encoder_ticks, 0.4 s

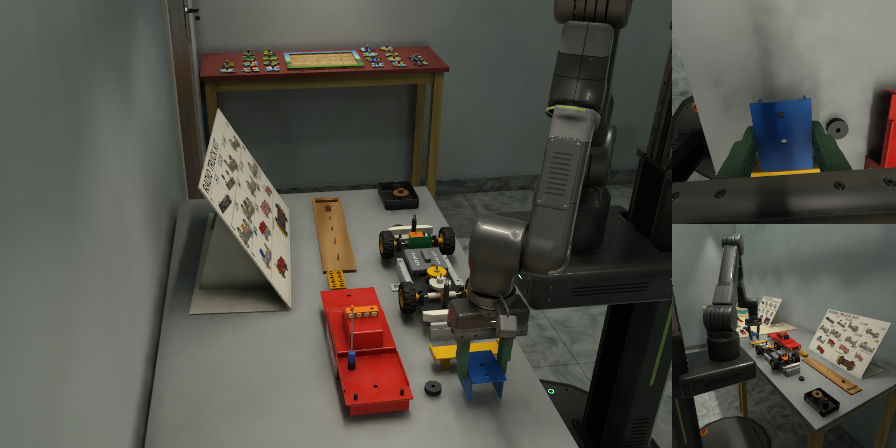R joints -59 45 101 0 34 148, 335 335 62, 0 0 -100, 100 1 0, 52. Torso joints 446. Base. Camera 673 1165 776, -11 -88 -47, -99 13 0
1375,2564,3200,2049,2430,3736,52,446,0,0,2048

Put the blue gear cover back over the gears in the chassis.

1439,2430,3289,2048,2476,3673,46,446,0,0,2048
